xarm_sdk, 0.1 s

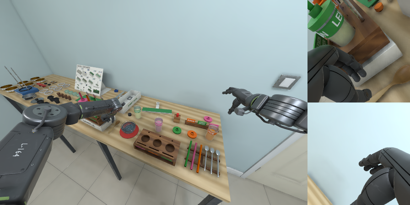R 547 -320 335, 53 0 -85, 85 0 53, 81, tips 13 -10 103, 18 89 104, 3 90 105, -11 90 102, -24 88 86. L 640 336 80, 0 0 -100, -34 -94 0, 20, tips 13 -23 104, 20 -55 105, 5 -56 105, -8 -34 56, -18 -33 50. Base. Head 3 36. Camera 141 4 612, 81 4 -58, 5 -100 0
right.set_servo_cartesian([546.9, -319.7, 334.7, 148.2, -0.2, 89.8])
right.set_gripper_position(850)
right.move_thumb(12.5, -10.4, 103.3)
right.move_index(17.7, 89.0, 104.3)
right.move_middle(3.3, 89.7, 105.3)
right.move_ring(-10.5, 90.0, 102.2)
right.move_little(-23.7, 87.9, 85.7)
left.set_servo_cartesian([640.0, 336.1, 80.4, 179.9, 0.1, -20.0])
left.set_gripper_position(211)
left.move_thumb(12.7, -22.8, 104.3)
left.move_index(19.8, -55.2, 105.4)
left.move_middle(5.4, -55.7, 105.4)
left.move_ring(-8.0, -33.8, 55.7)
left.move_little(-17.6, -33.2, 49.9)
base.move(0.0, 0.0, 0.0)
head.move(2.9, 35.6)

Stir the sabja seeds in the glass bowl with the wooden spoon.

right.set_servo_cartesian([547.4, -319.8, 334.4, 148.2, -0.1, 89.8])
right.move_index(17.8, 89.0, 104.3)
right.move_middle(3.3, 89.6, 105.3)
right.move_ring(-10.6, 89.9, 102.2)
left.set_servo_cartesian([641.3, 335.9, 76.5, 180.0, 0.0, -19.9])
left.move_thumb(12.7, -23.6, 104.5)
left.move_index(19.8, -55.1, 105.4)
left.move_ring(-8.0, -33.8, 55.5)
left.move_little(-17.5, -33.2, 49.9)
base.move(0.1, 0.0, 0.0)
